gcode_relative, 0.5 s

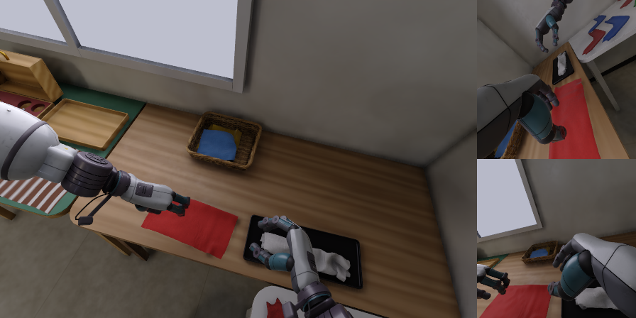R 652 -195 184, 10 75 -66, 99 1 17, 37, tips 21 29 153, 30 87 154, 5 87 154. L 621 89 92, 17 -8 -98, -43 89 -15, 52, tips 21 -22 153, 30 -94 154, 6 -94 154. Base. Camera 447 -191 777, 54 22 -81, 46 -89 7

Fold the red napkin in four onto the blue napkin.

T1 G91 G1 X10.6 Y-10.6 Z7.5 A4.6 B3.7 C-0.3 S37.3
T2 G91 G1 X10.4 Y-17.5 Z-8.7 A2.3 B3.9 C-6.7 S51.9
